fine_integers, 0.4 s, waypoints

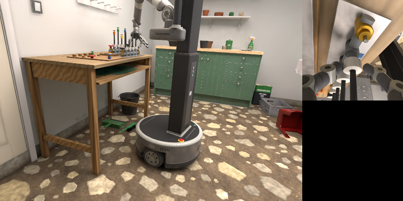R 531 -191 931, -29 42 -86, -87 -49 5, 42, tips 0 -34 175, 30 120 161, 0 32 178, -30 120 161. Base. Camera -606 1357 999, 48 -81 -32, -85 -52 5
53118,-19148,93108,-24403,14442,6964,4190,0,-3368,17543,3034,12049,16050,0,3152,17830,-3035,12050,16050,0,0,0

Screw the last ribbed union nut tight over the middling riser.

53286,-18909,93124,-27917,8879,7739,4222,0,-3305,17531,3034,12425,15758,0,3162,17824,-3034,12426,15759,17,0,0
